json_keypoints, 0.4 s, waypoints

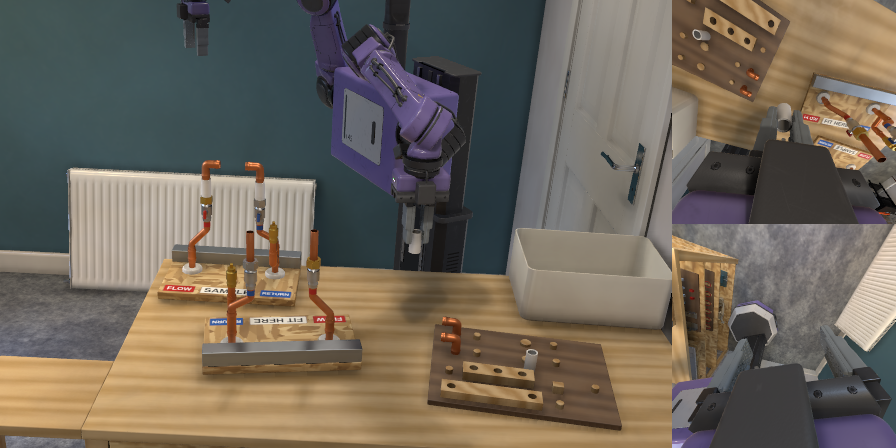R 421 -409 422, 0 0 -100, 0 -100 0, 94. L 338 578 276, 0 1 -100, 95 -32 0, 20. Base. Camera 1100 1671 878, -44 -80 -41, -89 46 4
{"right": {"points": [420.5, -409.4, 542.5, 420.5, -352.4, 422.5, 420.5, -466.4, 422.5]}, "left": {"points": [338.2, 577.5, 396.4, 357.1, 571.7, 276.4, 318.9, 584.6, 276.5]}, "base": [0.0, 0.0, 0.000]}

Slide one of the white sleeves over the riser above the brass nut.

{"right": {"points": [420.7, -409.3, 542.5, 420.7, -352.2, 422.6, 420.7, -466.2, 422.5]}, "left": {"points": [495.1, 481.4, 440.4, 504.1, 476.4, 320.4, 486.7, 486.7, 320.4]}, "base": [0.0, -0.1, 0.000]}
